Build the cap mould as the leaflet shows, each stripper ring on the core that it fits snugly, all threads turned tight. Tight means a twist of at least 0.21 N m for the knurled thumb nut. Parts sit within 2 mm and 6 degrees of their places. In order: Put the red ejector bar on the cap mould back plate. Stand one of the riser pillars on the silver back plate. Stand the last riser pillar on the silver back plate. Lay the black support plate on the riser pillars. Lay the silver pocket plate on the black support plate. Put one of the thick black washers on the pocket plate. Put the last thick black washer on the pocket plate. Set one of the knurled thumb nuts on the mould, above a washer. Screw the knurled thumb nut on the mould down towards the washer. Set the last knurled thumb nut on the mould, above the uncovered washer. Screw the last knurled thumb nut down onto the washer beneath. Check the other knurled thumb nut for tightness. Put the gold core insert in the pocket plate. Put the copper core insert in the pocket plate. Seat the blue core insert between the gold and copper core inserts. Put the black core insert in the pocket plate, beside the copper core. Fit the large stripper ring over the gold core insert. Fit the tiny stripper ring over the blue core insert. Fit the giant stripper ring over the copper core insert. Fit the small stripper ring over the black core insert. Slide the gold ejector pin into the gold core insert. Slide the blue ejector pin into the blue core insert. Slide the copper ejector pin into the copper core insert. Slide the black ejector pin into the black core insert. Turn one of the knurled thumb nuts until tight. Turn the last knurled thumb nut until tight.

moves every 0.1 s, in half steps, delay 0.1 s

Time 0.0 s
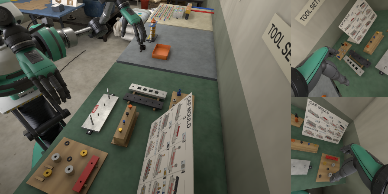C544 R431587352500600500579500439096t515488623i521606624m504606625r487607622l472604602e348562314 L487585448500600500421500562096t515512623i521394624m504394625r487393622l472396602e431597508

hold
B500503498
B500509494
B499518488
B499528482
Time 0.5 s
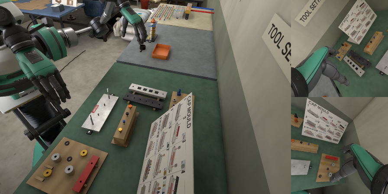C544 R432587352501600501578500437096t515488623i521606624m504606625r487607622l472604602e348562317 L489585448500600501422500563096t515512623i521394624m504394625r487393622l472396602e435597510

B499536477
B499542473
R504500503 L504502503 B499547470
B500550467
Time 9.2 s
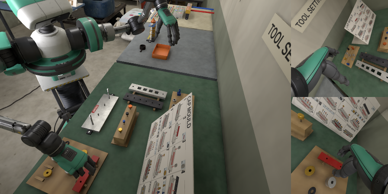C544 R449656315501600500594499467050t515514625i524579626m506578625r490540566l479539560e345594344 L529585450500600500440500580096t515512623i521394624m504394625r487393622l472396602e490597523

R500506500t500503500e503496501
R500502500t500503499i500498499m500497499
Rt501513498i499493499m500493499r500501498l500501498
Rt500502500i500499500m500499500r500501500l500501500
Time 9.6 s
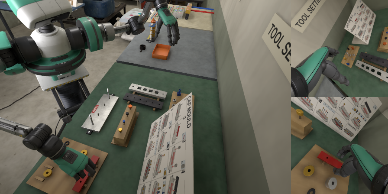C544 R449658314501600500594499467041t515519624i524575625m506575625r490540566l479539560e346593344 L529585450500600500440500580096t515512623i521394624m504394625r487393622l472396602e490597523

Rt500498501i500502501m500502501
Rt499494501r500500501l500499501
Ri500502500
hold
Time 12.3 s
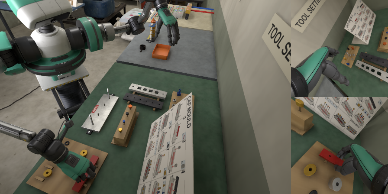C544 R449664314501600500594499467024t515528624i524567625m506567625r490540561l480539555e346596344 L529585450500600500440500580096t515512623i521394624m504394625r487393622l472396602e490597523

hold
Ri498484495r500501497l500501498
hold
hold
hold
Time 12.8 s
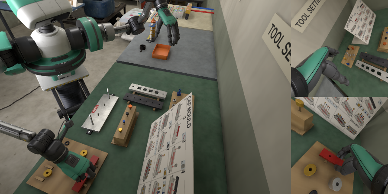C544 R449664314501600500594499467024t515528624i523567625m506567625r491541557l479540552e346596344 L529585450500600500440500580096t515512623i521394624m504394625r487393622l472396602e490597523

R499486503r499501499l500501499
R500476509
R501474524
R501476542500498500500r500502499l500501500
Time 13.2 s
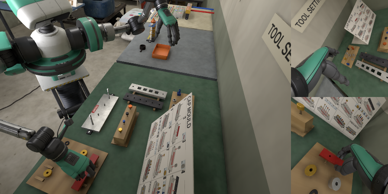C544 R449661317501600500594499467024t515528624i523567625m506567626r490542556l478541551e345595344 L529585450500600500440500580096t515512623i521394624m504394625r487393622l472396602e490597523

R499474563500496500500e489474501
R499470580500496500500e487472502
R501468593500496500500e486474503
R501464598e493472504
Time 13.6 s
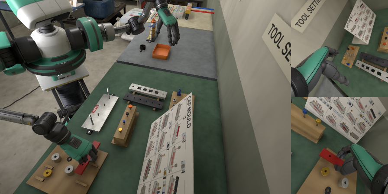C544 R449656333501600499595499470024t515528624i523567625m506567626r490543556l478542551e342589344 L529585450500600500440500580096t515512623i521394624m504394625r487393622l472396602e490597523

R498460597e495470504
R496454596e498470505
R495450594502502499500e501468506
R497448593502506499500
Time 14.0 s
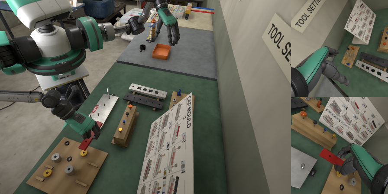C544 R448647354501600500595499469024t515528624i523567625m506567626r490543556l478542551e342583346 L529585450500600500440500580096t515512623i521394624m504394625r487393622l472396602e490597523

R497450595
R498458597
R497470599501498502500e532472511
R501478602501496502500e542472513
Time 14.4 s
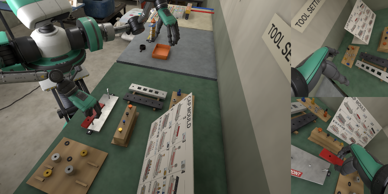C544 R447639375501600500595499467024t515528624i523567625m506567626r490543556l478542551e346577347 L529585450500600500440500580096t515512623i521394624m504394625r487393622l472396602e490597523

R503498601500494500500e548482512
R503518597500492500500e552492510
R499548576501492502500e552514506
R501566553502494499500e546526502
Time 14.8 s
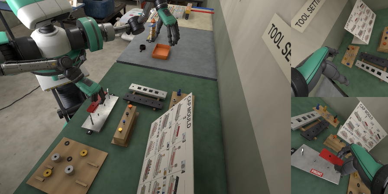C544 R448643395501600499596499472024t515528624i523567625m506567626r490543556l478542551e357575350 L529585450500600500440500580096t515512623i521394624m504394625r487393622l472396602e490597523

R499570530e536530500 Le501500502
R500560513e524530499
R499542503
R498522501
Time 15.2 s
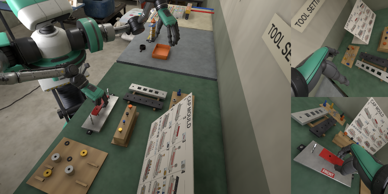C544 R448657399501600500596499473024t515528624i523567625m506567626r490543556l478542551e363582350 L529585450500600500440500580096t515512623i521394624m504394625r487393622l472396602e490597523

R498512501
R498504501
R500500500
hold
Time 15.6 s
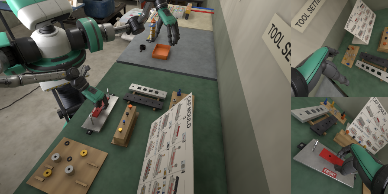C544 R448659399501600500596499473024t515528624i523567625m506567626r490543556l478542551e363583349 L529585450500600500440500580096t515512623i521394624m504394625r487393622l472396602e490597523

hold
hold
Rt502529488
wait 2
R500504500501496502500
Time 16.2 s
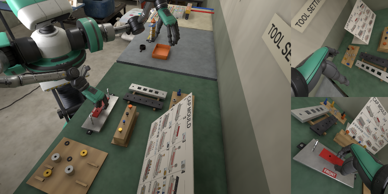C544 R448659399501600500596499473024t515528624i523567625m506567626r490543556l478542551e364583349 L529585450500600500440500580096t515512623i521394624m504394625r487393622l472396602e490597523

R499510498
R497510499501496502500
R498508501
R500508500
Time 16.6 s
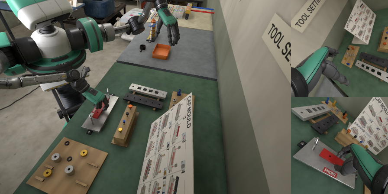C544 R447661399500600501597500476024t515528624i523567625m506567626r490543556l478542551e364585349 L529585450500600500440500580096t515512623i521394624m504394625r487393622l472396602e490597523

R500506500
R498504501
hold
hold
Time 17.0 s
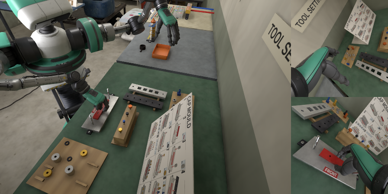C544 R448663399500600501597500476024t515528624i523567625m506567626r490543556l478542551e364586349 L529585450500600500440500580096t515512623i521394624m504394625r487393622l472396602e490597523

hold
hold
hold
hold
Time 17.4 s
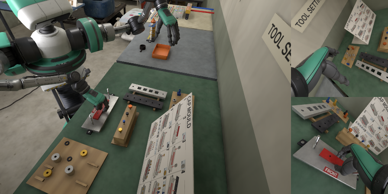C544 R448663399500600501597500476024t515528624i523567625m506567626r490543556l478542551e364586349 L529585450500600500440500580096t515512623i521394624m504394625r487393622l472396602e490597523

hold
R498506501
R498514501
R498510501
R498502501
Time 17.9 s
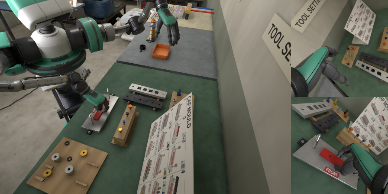C544 R447665399500600501597500476024t515528624i523567625m506567625r490543556l478542551e364587349 L529585450500600500440500580096t515512623i521394624m504394625r487393622l472396602e490597523

hold
hold
R498502501t501515496i499492498m500492497
Rt500499500i500499500m500499500
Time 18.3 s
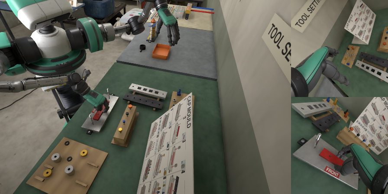C544 R447665399500600501597500476024t515528624i523567625m506567625r490543556l478542551e364587349 L529585450500600500440500580096t515512623i521394624m504394625r487393622l472396602e490597523

Ri500501500m500501500
Rt500499500i500502500m500502500
Rt500499500i500502500m500502500
Rt500498500i500502500m500503500
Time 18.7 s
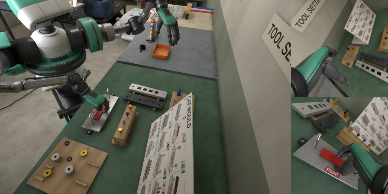C544 R447665399500600501597500476028t515526624i523570625m506569625r490543556l478542551e364587349 L529585450500600500440500580096t515512623i521394624m504394625r487393622l472396602e490597523

Rt500495500i500505500m500505500r500498504l500499503
Ri500505500
Ri500506500m500504500r500498507l501498506
Rt500499500r500500504l500499503
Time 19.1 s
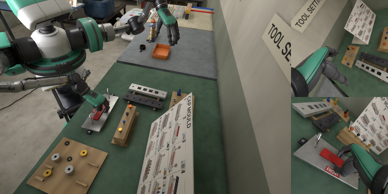C544 R447665399500600501597500476037t515521624i523574625m506573625r490541560l478540554e364587349 L529585450500600500440500580096t515512623i521394624m504394625r487393622l472396602e490597523

R499488498r500500504l500500503e500488504
R501464497i501502500r500500502l500500502e493474504
R497440486500502500500i500498500m500499500r500500502e476460501
R488424466500506500500i500496500m500498500r500500502e454458496
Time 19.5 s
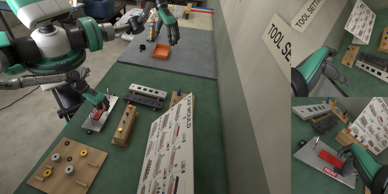C544 R447658398500600501597500476039t515521624i524577625m506574625r490541564l478540558e362582349 L529585450500600500440500580096t515512623i521394624m504394625r487393622l472396602e490597523

R480422441500510500500t500496500i500499500m500502500l501500501e433460495
R473436422500514500500i500502500r500499501
R471454409500514500500r500499501
R472470402500512500500i500501500l500499501
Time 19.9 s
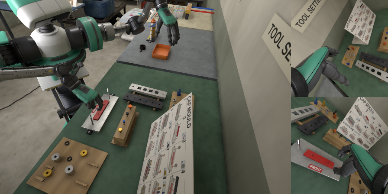C544 R442644382501600501594500467043t515518624i524576625m506576625r490540566l479540559e346577347 L529585450500600500440500580096t515512623i521394624m504394625r487393622l472396602e490597523

R474484397
R476498396e437512499
R478508395e449516500
R480516396498496501500e460520500
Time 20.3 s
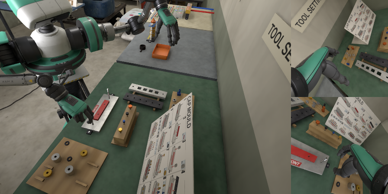C544 R437643359501600501593500464044t515517624i524576625m506576625r490540566l478539560e332580347 L529585450500600500440500580096t515512623i521394624m504394625r487393622l472396602e490597523

R482520395498494501500e469522500
R484522394e477520498
R485522396499496498500e486522498
R487518395
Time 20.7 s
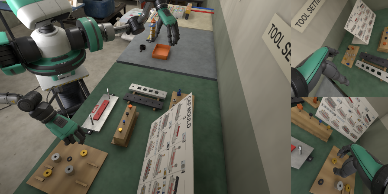C544 R434648336501600501595499468044t515517624i524576625m506576625r490540566l478539560e326584347 L529585450500600500440500580096t515512623i521394624m504394625r487393622l472396602e490597523

R487522402
R491528418
R494532443
R497528470
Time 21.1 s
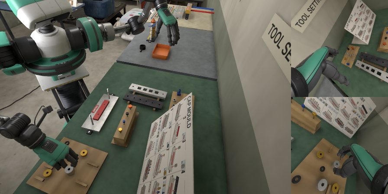C544 R432653318501600501595499468044t515517624i524576625m506576625r490540566l478539560e328589345 L529585450500600500440500580096t515512623i521394624m504394625r487393622l472396602e490597523

R497520490
R498510496
hold
hold
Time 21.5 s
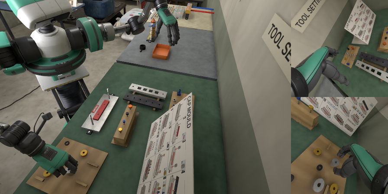C544 R432656317501600500595499468044t515517624i524576625m506576625r490540566l478539560e328591345 L529585450500600500440500580096t515512623i521394624m504394625r487393622l472396602e490597523

hold
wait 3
R500516500498500501500
R502532499
R502536499e508508498
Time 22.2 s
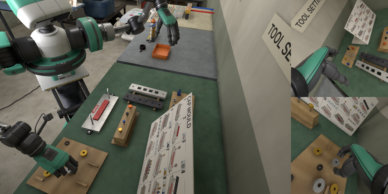C544 R432660316501600500595499468044t515517624i524576625m506576625r490540566l478539560e329592345 L529585450500600500440500580096t515512623i521394624m504394625r487393622l472396602e490597523

R502528499e506502499
R500516500
hold
hold
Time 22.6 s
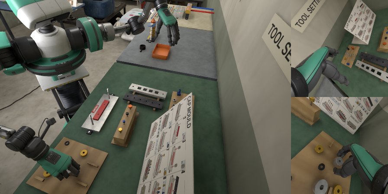C544 R432664316501600500595499468044t515517624i524576625m506576625r490540566l478539560e330592345 L529585450500600500440500580096t515512623i521394624m504394625r487393622l472396602e490597523

Rt500505500i500495500m500495500
hold
Ri500495500
Rt500504500i500495500m500495500
Ri500495500m500495500
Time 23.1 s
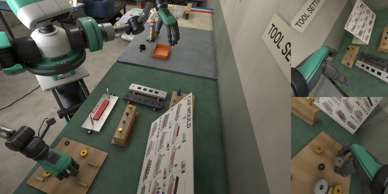C544 R432664316501600500595499468033t515522624i524570625m506571625r490540566l478539560e330592345 L529585450500600500440500580096t515512623i521394624m504394625r487393622l472396602e490597523

Rt500503500i500495500
Rt500503500i500495500m500501500
Rt500504500i500495500
Rt500502500i500499500m500498500
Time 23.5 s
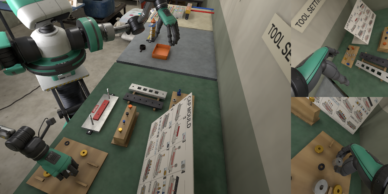C544 R432664316501600500595499468028t515525624i524566626m506569625r490540566l478539560e330592345 L529585450500600500440500580096t515512623i521394624m504394625r487393622l472396602e490597523

Rt501507499i499497499m500494499r500500498l500500498
Rt501512497i499495498m500492498r500500497l501500497
Rt501513497i499494498
Rt501512497i499494498r500500497l501501497
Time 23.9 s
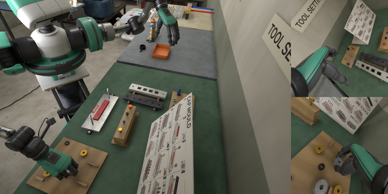C544 R432664316501600500595499468025t515526624i524565625m506566625r490540564l479539557e330592345 L529585450500600500440500580096t515512623i521394624m504394625r487393622l472396602e490597523

Rr500500497
Rl501501498
Rt501511498r500500497l500500498
hold
R502492504r500501497l500500498
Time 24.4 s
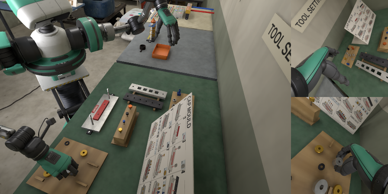C544 R432664316501600500595499468025t515526624i524565625m506566625r490540560l479540554e330592345 L529585450500600500440500580096t515512623i521394624m504394625r487393622l472396602e490597523

R506482508
R518468523
R534458546500502500500t501511497r499501498l500501499
R546448562500504500500t501512497i499493499
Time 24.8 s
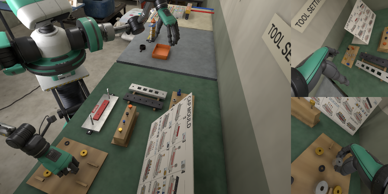C544 R435659320501600500595499468025t515526625i524565625m506566625r490541558l479540552e332590345 L529585450500600500440500580096t515512623i521394624m504394625r487393622l472396602e490597523

R553444572t501514496m500493498l500501499e537464502
R554444578t501515496i499492498r500501499l500501499e542462504
R551448582t502516496i499491498m500492498r500502499e545468505
R545454587500496500500i499491497e540472505
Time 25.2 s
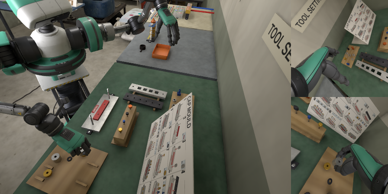C544 R446648336501600500594499466024t515526624i524565626m506566625r490542556l478541551e340582346 L529585450500600500440500580096t515512623i521394624m504394625r487393622l472396602e490597523

R539458592500490500500e535474507
R530464599500484500500e533476508
R520472604500478500500e526480507
R510482607502474499500e519484506
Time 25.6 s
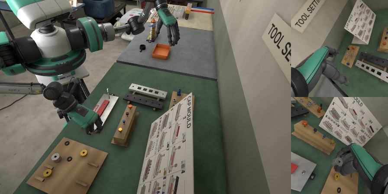C544 R453640357501600499597499475024t515526624i524565625m507566626r490543556l478542551e347577347 L529585450500600500440500580096t515512623i521394624m504394625r487393622l472396602e490597523

R504488607502470499500e521490506
R500492609500472500500e523488506
R498492610500478500500e529484510
R498494610500484500500e537484513
